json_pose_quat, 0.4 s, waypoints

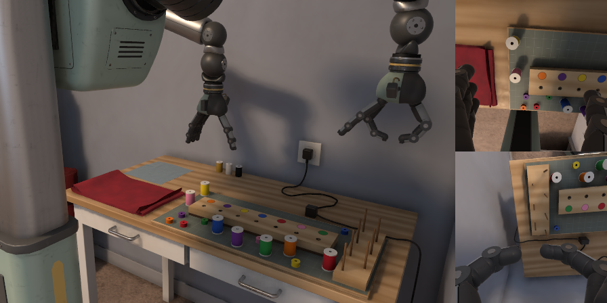R 410 -534 312, 0 0 -100, -2 100 0, 19, tips 0 -20 129, 23 103 129, 0 17 130, -23 103 129. L 485 -17 212, 0 0 -100, 0 -100 0, 126, tips 0 76 145, 23 -74 147, 0 -74 147, -23 -74 147. Base. Camera -423 -632 501, 82 50 -28, 53 -85 3
{"right": {"position": [0.410, -0.534, 0.312], "rotation": [0.001, 0.008, -1.000, 0.001], "gripper": 0.019, "thumb": [0.000, -0.020, 0.129], "index": [0.023, 0.103, 0.129], "middle": [0.000, 0.017, 0.130], "ring": [-0.023, 0.103, 0.129]}, "left": {"position": [0.485, -0.017, 0.212], "rotation": [0.001, -1.000, 0.000, 0.001], "gripper": 0.126, "thumb": [0.000, 0.076, 0.145], "index": [0.023, -0.074, 0.147], "middle": [0.000, -0.074, 0.147], "ring": [-0.023, -0.074, 0.147]}, "base": [0.000, 0.000, 0.000]}

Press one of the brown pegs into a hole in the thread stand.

{"right": {"position": [0.361, -0.567, 0.276], "rotation": [0.001, 0.190, -0.982, 0.020], "thumb": [0.000, -0.020, 0.128], "index": [0.023, 0.102, 0.129], "middle": [0.000, 0.018, 0.130], "ring": [-0.023, 0.102, 0.129]}, "left": {"position": [0.484, -0.017, 0.212]}}
